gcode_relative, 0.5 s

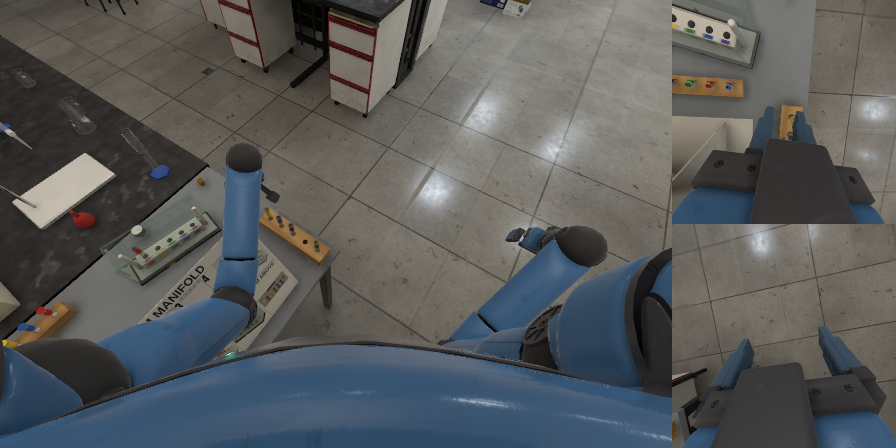R 357 -529 225, 37 -30 -88, -63 -78 0, 94. L 585 233 212, 27 28 -92, 71 -70 -1, 29. Base. Camera 95 -5 885, 48 -3 -88, -6 -100 0

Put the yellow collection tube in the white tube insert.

T2 G91 G1 X9.6 Y-33.9 Z-68.3 A-0.3 B-0.1 C-7.9 S29.3
